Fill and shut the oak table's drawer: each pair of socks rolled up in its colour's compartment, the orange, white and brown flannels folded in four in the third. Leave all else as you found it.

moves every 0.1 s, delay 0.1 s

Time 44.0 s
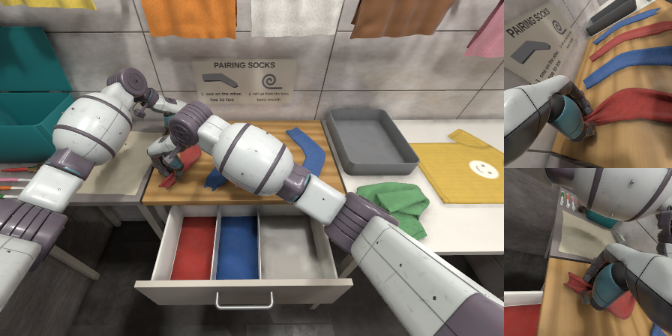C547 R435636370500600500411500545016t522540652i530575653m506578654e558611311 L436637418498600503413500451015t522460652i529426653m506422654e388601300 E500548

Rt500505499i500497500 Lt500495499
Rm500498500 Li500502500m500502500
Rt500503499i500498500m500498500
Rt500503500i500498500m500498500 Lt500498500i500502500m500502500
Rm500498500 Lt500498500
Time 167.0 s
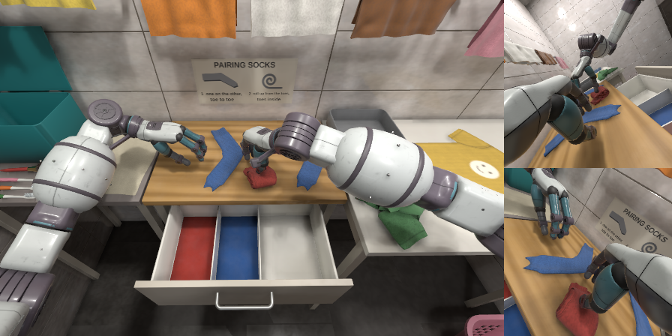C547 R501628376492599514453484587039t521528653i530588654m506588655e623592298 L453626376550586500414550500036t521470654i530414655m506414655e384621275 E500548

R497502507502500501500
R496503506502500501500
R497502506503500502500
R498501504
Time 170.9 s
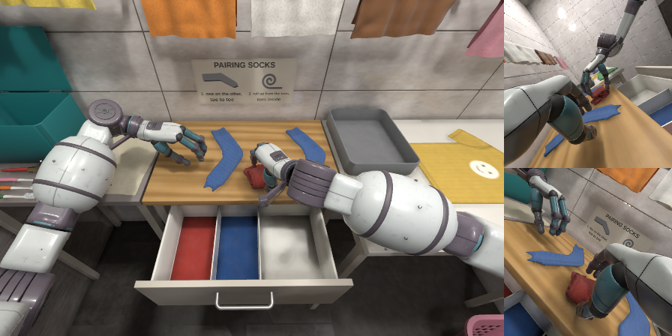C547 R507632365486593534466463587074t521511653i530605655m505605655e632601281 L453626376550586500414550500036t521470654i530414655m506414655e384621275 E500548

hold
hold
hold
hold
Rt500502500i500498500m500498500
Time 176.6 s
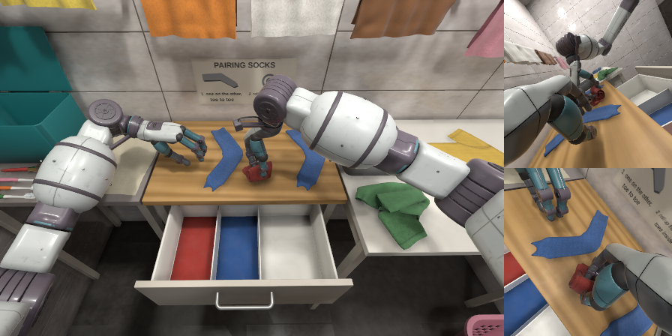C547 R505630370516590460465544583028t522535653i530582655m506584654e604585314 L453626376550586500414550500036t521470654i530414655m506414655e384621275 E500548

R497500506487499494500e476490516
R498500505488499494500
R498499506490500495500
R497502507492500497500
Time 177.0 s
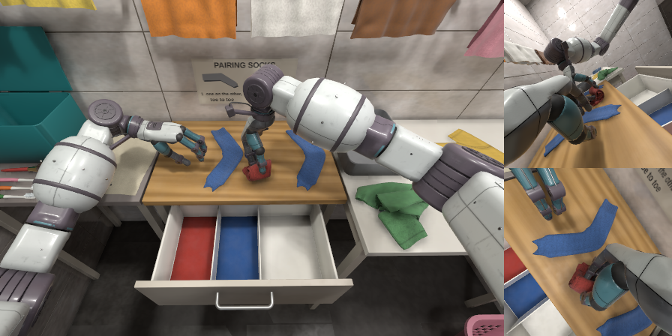C547 R505630372524579444469561573028t522535653i530582655m506584654e594582320 L453627376550586500414550500036t521470654i530414655m506414655e384621275 E500548

R497501509494499498500
R497501508496499498500
R496502508497499498500
R496502508498499499500
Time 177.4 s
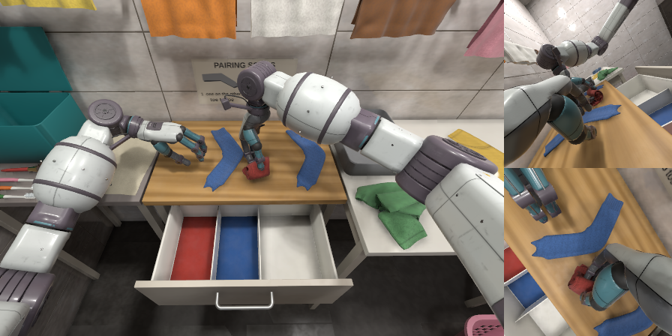C547 R504630375527573437470568567028t522535653i530582655m506584654e588580323 L453627376550586500414550500036t521470654i530414655m506414655e384621275 E500548

R497502507499499499500
R499501506499500499500
R499501503
hold
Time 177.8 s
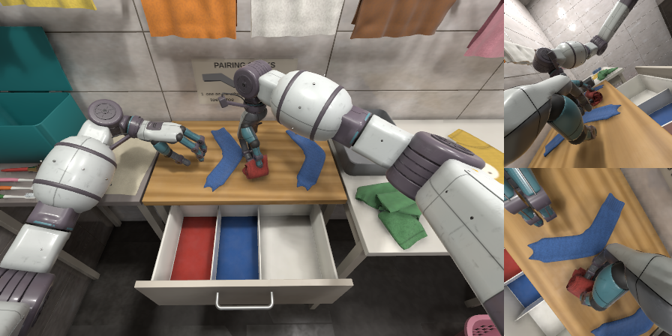C547 R503630378528571436471570565028t522535653i530582655m506584654e584580324 L453627376550586500414550500036t521470654i530414655m506414655e384621275 E500548

hold
hold
hold
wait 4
R499501503505500503500
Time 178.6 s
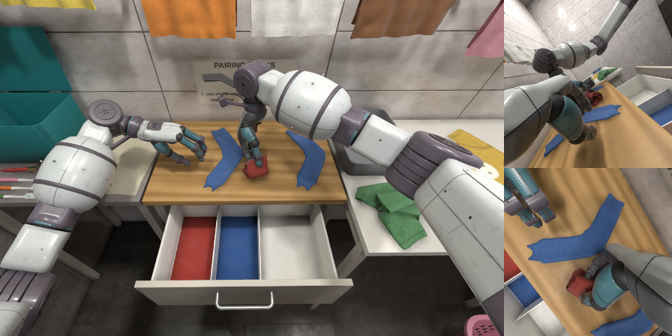C547 R502631378528571436471570565028t522535653i530582655m506584654e584580324 L453627376550586500414550500036t521470654i530414655m506414655e384621275 E500548

R498501505511500505500t500499500i500501500
R499500504513500506500t500496500i500503500m500502500
R499497502513500506500t500497500i500502500m500501500
R499497501513500506500t500494500i500505500m500504500
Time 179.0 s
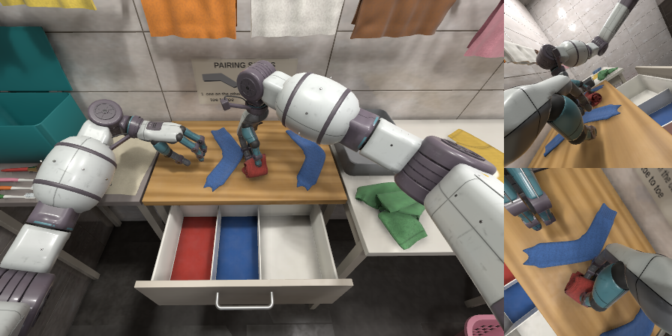C547 R501631380522583449466556576033t521532653i530584655m506586654e591582321 L453627376550586500414550500036t521470654i530414655m506414655e384621275 E500548

R500496501512500505500t500498500i500502500m500501500e521501491
R500496501512500505500t500495500i500504500m500504500
R500496502512500506500t500498500i500501500m500501500
R500497500512500506500t500495500i500505500m500504500
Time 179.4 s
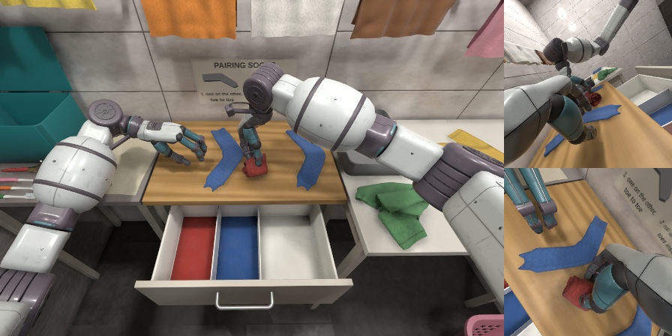C547 R501630382516592465462538584041t521527653i530588655m506589654e600583317 L453627376550586500414550500036t521470654i530414655m506414655e384621275 E500548

R500496500512500506500t500499500i500502500m500501500
R500495501512500506500t500496500i500504500m500504500
R499495501511500506500t500499500i500501500m500501500
R499496501512500505500t500495500i500504500m500505500
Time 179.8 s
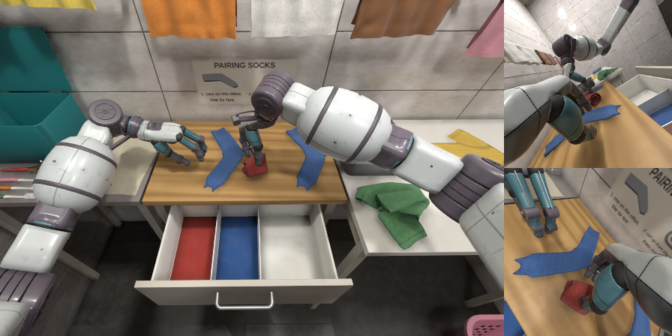C547 R500628383508598481460520589047t521524653i530592655m506592654e607586313 L453627376550586500414550500036t521470654i530414655m506414655e384621275 E500548

R499495502513500506500t500499500i500501500m500501500
R500495502513500506500t500496500i500504500m500504500
R500495502513500506500t500499500i500501500m500501500e515506487
R499495501513500506500t500497500i500503500m500503500e515506487
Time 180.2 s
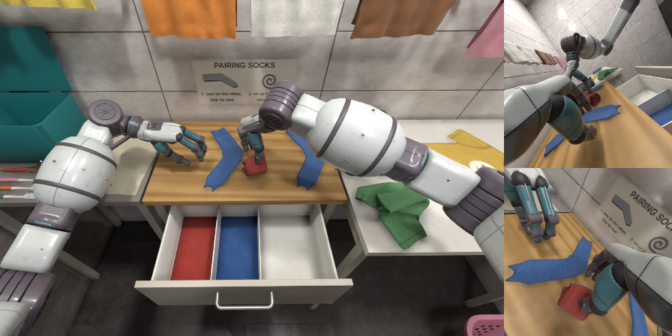C547 R500625384499600503459497591054t521521653i530595655m506595654e613589307 L453627376550586500414550500036t521470654i530414655m506414655e384621275 E500548

R499496502513500506500t500499500i500501500m500501500
R497496505510500505500t500497500i500503500m500503500
R496498509508500504500t500499500i500501500m500501500
R495498512507500503500t501497500i500503500m500503500
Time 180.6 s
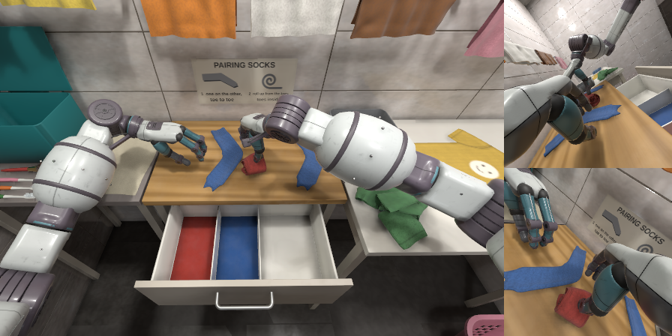C547 R498624387492599515459483590058t521519653i530597655m506598654e616592303 L453626376550586500414550500036t521470654i530414655m506414655e384621275 E500548

R495499512506500503500
R495500511505500502500m500501500
R495503510504500501500t500499500
R495503510503500501500
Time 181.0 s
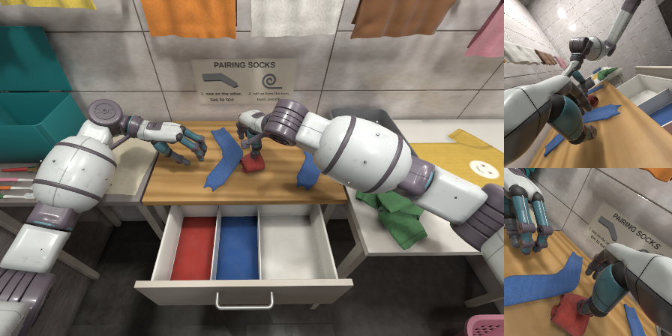C547 R496624392490597522460475588062t522517653i530599655m506599654e614594303 L453626376550586500414550500036t521470654i530414655m506414655e384621275 E500548

R496503510502500501500
hold
R499501502
hold
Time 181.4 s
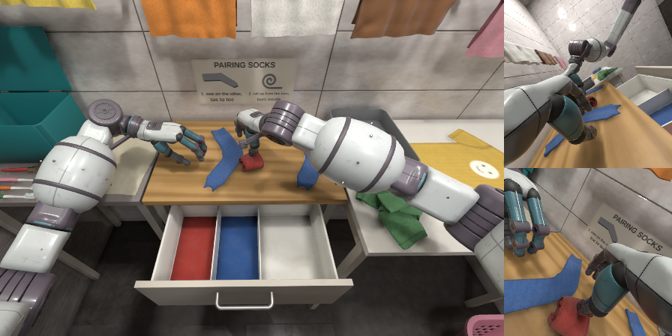C547 R495624395489596524460473588062t522517653i530599655m506599654e613595303 L453626376550586500414550500036t521470654i530414655m506414655e384621275 E500548

hold
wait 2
R501497499499501500500t500499500i500501500m500501500
R502493499498502499500m500502500
R501490499498503499500t500498500i500502500
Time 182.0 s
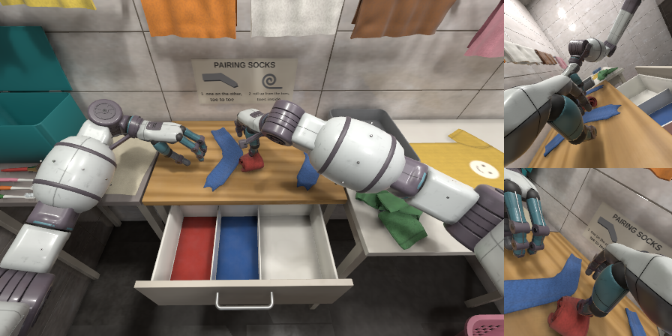C547 R495623394489597523461475589063t521516653i530600655m506600654e613594304 L453626376550586500414550500036t521470654i530414655m506414655e384621275 E500548

R500491498498503499500
R501495494497503499500t500498500i500502500m500502500e499494504
R502499491496504498500
R503501490496505498500t500498500i500502500m500502500
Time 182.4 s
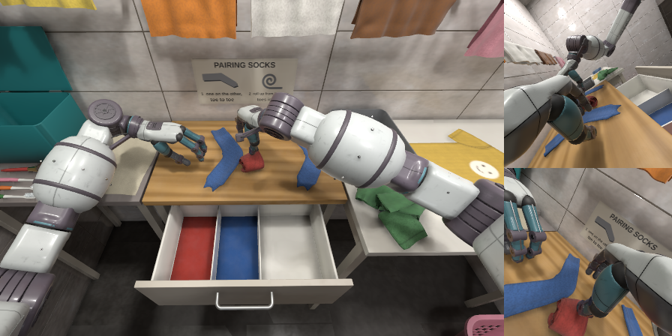C547 R496621392492598520465479591067t521514653i530602655m506602654e612592305 L453626376550586500414550500036t521470654i530414655m506414655e384621275 E500548

R502502490495505498500i500501500
R502501490495505498500t500498500i500502500m500502500
R502501489495505498500m500501500
R503502489495505499500t500498500i500502500m500502500
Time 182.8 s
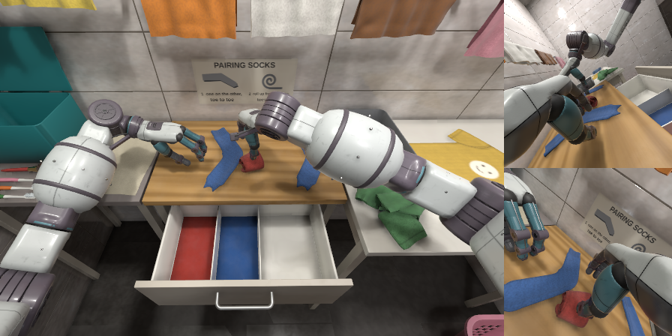C547 R497622387496599513472486595071t521513653i530604655m506604654e611593306 L453627376550586500414550500036t521470654i530414655m506414655e384621275 E500548

R503502490496504499500t500498500
R502506492496502499500
R501510494496501498500
R501513495496500498500
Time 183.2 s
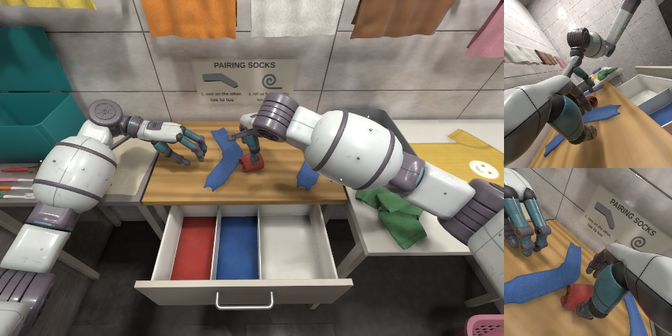C547 R498625383498600507476493597073t521511653i530605655m506605654e610594306 L453627376550586500414550500036t521470654i530414655m506414655e384621275 E500548

R501513495496500499500
R501512497
R500512499499500500500e500501499
R499512500
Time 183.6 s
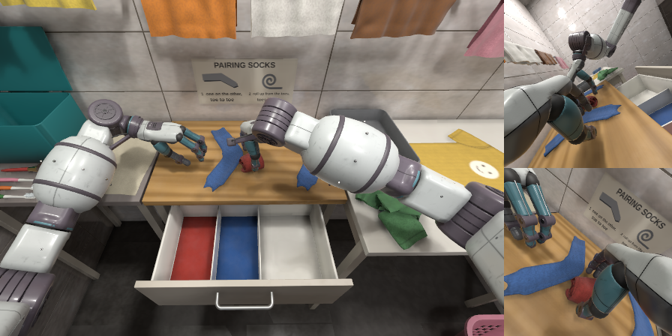C547 R498630382499600504475496597073t521511653i530605655m506605654e610595305 L453627376550586500414550500036t521470654i530414655m506414655e384621275 E500548

R500512500499500500500
R500513500
R500512500
R500507500
